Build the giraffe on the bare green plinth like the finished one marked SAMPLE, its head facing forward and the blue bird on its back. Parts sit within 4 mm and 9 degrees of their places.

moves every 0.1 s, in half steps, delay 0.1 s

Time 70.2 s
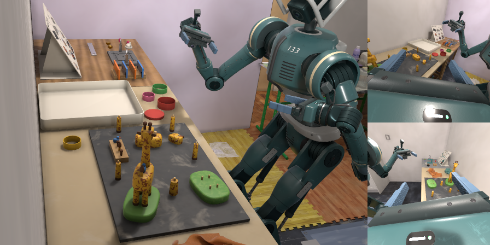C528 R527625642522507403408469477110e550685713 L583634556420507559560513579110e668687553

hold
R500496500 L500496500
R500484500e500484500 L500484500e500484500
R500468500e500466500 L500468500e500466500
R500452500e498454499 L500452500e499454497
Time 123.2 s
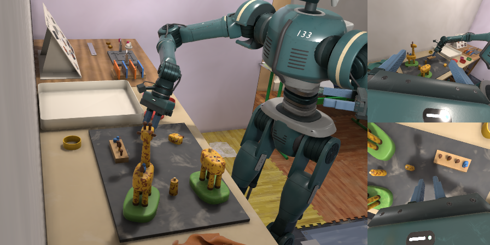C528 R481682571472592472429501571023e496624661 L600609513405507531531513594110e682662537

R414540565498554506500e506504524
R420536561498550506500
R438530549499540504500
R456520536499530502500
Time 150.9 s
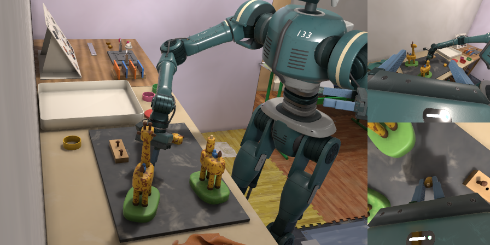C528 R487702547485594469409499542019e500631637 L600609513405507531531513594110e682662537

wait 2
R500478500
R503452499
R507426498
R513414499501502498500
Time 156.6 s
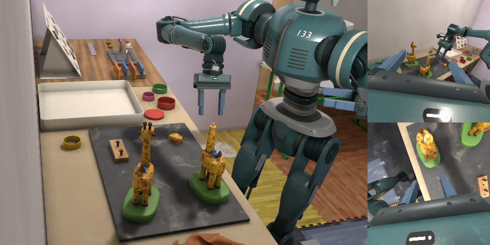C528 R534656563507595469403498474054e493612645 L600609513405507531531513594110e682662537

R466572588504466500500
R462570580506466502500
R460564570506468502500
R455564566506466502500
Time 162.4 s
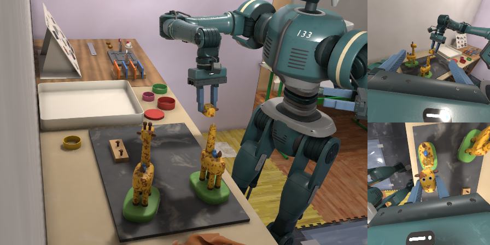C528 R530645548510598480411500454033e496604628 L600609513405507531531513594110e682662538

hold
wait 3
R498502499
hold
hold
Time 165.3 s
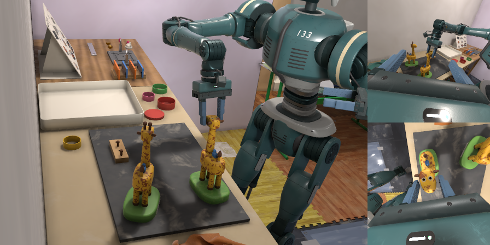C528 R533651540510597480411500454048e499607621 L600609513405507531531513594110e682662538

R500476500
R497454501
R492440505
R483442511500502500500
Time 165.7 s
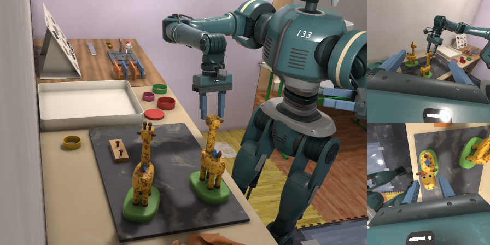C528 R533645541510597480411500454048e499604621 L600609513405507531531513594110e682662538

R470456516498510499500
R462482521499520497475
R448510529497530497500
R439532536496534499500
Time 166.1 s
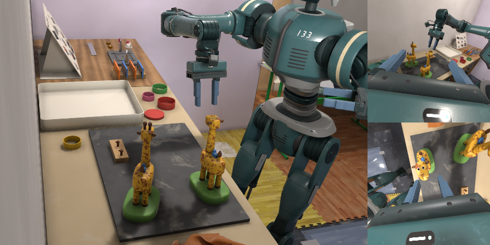C528 R527638544509597478407500463040e497600625 L600609513405507531531513594110e682662538

R428552541497536501500e481522570
R426560542497536501500e485522567 Le500500500
R423564543496536499500
R422568545496536499500
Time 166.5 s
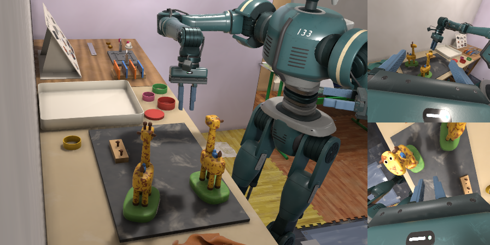C528 R514647551504597474401500485023e494604638 L600609513405507531531513594110e682661538

R422564545496536500500
R424566547497536501500
R424564546497536501500
R422564545497536503500
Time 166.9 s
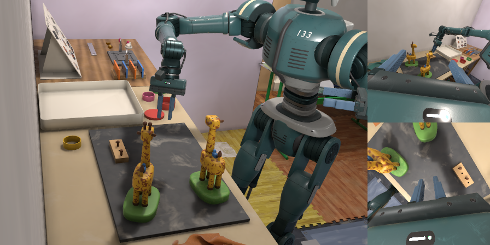C528 R495663562496596472401500515023e493611651 L600609513405507531531513594110e682662538

R422564545497536503500
R422564545497536501500
R422564545497536501500
R424566547497536503500
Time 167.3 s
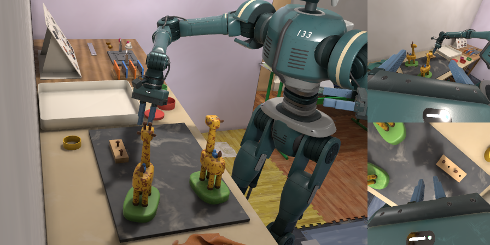C528 R479676571488595472408500540023e494616660 L600609513405507531531513594110e682662538

R426564546497534503500
R429558543497532503500
R444544534497526503500
R463532524499518502500
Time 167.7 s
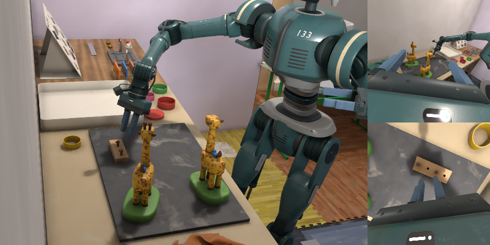C528 R464689580480594473421500561023e495621665 L600609513405507531531513594110e682662538

R480514512499510502500
hold
hold
hold
hold
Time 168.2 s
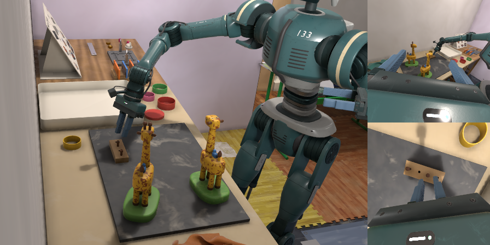C528 R460692582477594474425500566023e496622666 L600609513405507531531513594110e682662538

hold
R496510494e497498490
R494520489
R492528488
R492532488
R492530493
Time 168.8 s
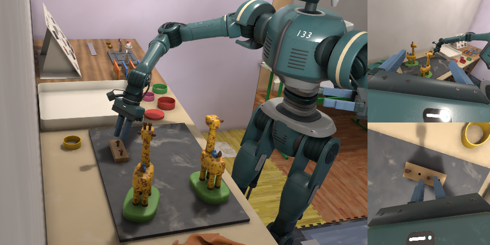C528 R459695580477594474425500566023e496623663 L600609513405507531531513594110e682662537

R495524492
R495514496
hold
hold
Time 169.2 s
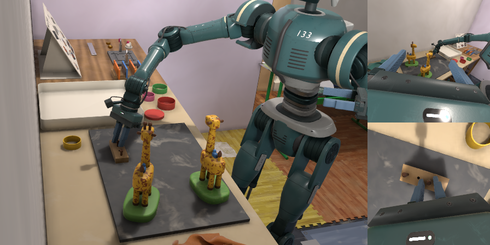C528 R458701579477594474425500566023e496625660 L600609513405507531531513594110e682662537

R502500501500500500477
hold
hold
hold
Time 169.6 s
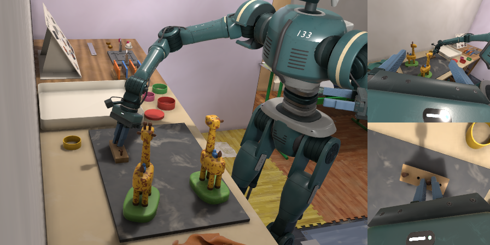C528 R458701579477594474425500566015e496625660 L600609513405507531531513594110e682662537

hold
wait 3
R501474498
R507448494500498500500
R531428482500492500500
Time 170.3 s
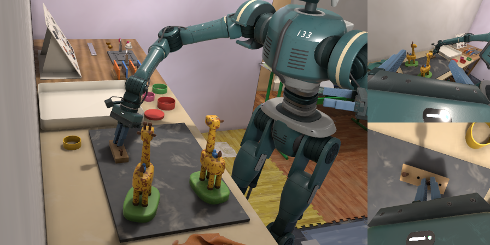C528 R458700579477594474425500566010e496625660 L600609513405507531531513594110e682662537

R557426471500486500500
R574426460500480500500
R581430458501480498500
R584430455501478498500
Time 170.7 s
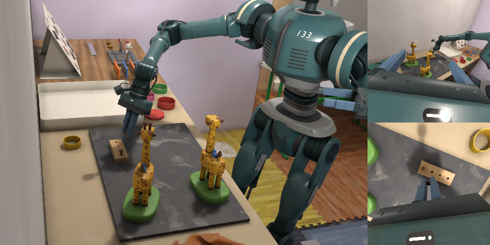C528 R468684573479594472419500559010e495620662 L600609513405507531531513594110e682662537

R585430454501478498500e492472471
R585430454501478498500
R584430455500478500500
R586430456500478500500
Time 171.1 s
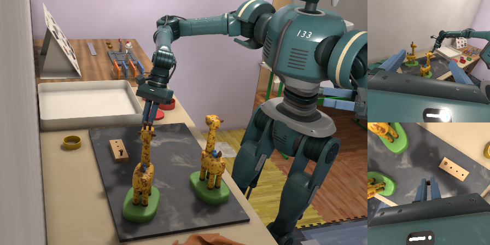C528 R484671566484594470412500547010e493614656 L600609513405507531531513594110e682662537

R586430456500480500500
R584430455501480498500
R584430455501478498500
R584430455500478500500
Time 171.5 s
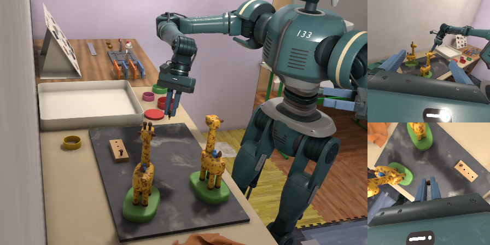C528 R503654556489594468405500531010e493609647 L600609513405507531531513594110e682662537

R583430457498478499500
R583434457498478499500
R580440460500480500500
R570460465500482500500
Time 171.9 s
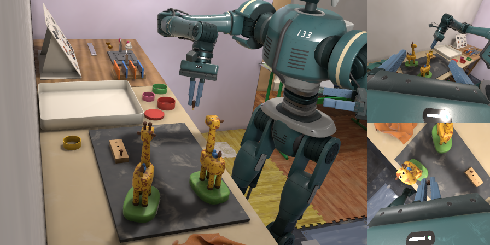C528 R521640547495594466401500516010e494603634 L600609513405507531531513594110e682662537

R554484472501486498500
R535510482501490498500
R516524491500496500500
R505520498
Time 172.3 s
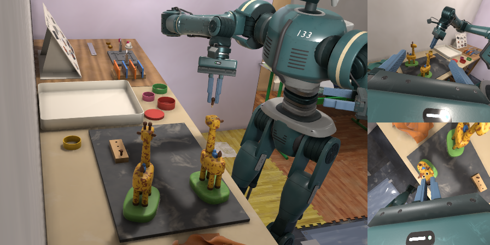C528 R533635541498594466400500505010e498600624 L600609513405507531531513594110e682662537

hold
R500502500
hold
R499502497
R500502489
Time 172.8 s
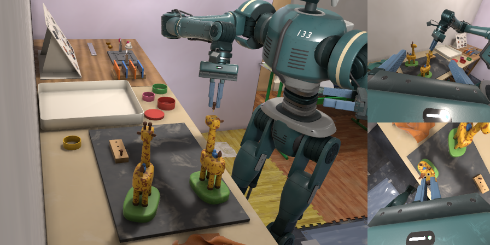C528 R533638541498594466400500505010e498602624 L600609513405507531531513594110e682662537

R499504480498500499500
R499508480
R500510485
R499510491
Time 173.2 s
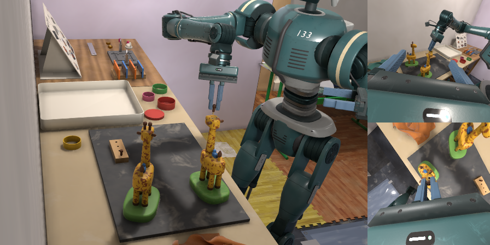C528 R533639538499594465400500505010e499602622 L600609513405507531531513594110e682662537

R500508496
R500510500
R500512500
R500516500e499500502
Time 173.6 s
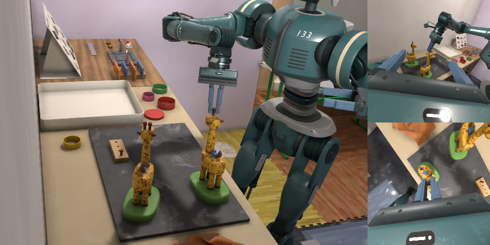C528 R533641536499594465400500505010e499603621 L600609513405507531531513594110e682662537

R500518500
hold
hold
hold
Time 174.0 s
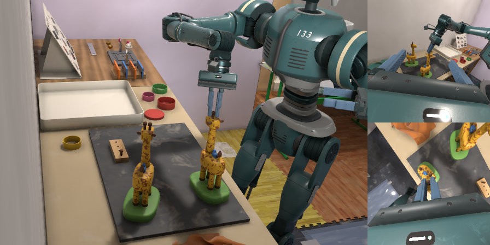C528 R533643536498594465400500505010e499604621 L600609513405507531531513594110e682661538

R500506500502500501510
R499506502502500501509
R500502500
hold
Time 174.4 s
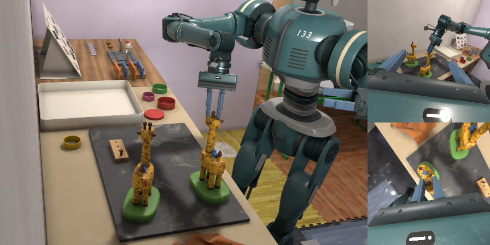C528 R533644537498594465400500505019e499604621 L600609513405507531531513594110e682662538

hold
hold
R500476500
R499454502
R493440506
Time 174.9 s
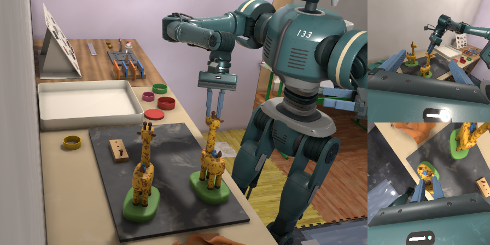C528 R533643537498594465400500505019e499603621 L600609513405507531531513594110e682662538

R488444515500502500500
R478460524500510500500
R471486531501520498504
R459516540501528498500
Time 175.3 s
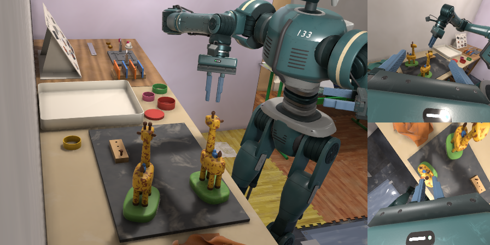C528 R532632539498594465400500506019e498598623 L600609513405507531531513594110e682662538

R451540548503534499500
R447558554503536499500
R441568557502536501500
R435576556502536501500
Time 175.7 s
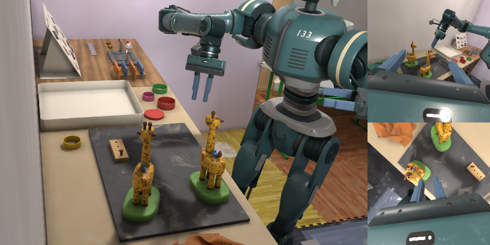C528 R521639549490594468405501530023e495601633 L600609513405507531531513594110e682662538

R430580552503536499500
R425582544503536499500
R423580537502536501500
R426576529502536501500
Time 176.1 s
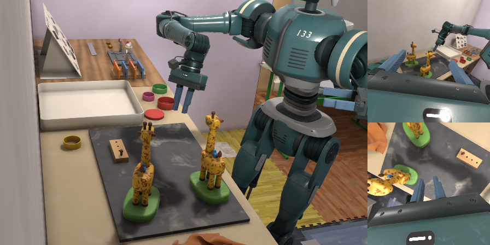C528 R507655559483595473416501554023e493609646 L600609513405507531531513594110e682662538

R430570524501536498500
R431566518501536498500
R430564515502536501500
R427566510502536501500
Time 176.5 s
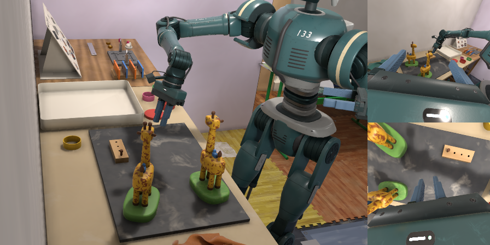C528 R492670564478595479433501574023e493615650 L600609513405507531531513594110e682662538

R426570508501536498500e505522487
R424568507501534498500
R427564506500532500500
R443550503500526500500
